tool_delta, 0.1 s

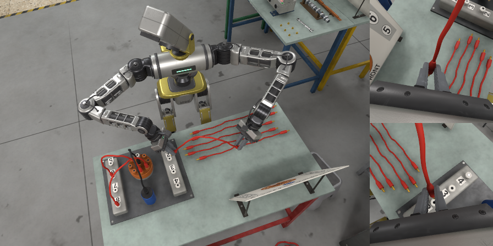R -132 1138 604, 53 82 -20, -16 -14 -98, 14. L 179 1128 616, -44 83 -34, -52 7 85, 14. Base. Camera 1275, -6 83 56, 100 7 0

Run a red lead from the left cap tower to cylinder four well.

R482502478494512510486 L548508527504513494486
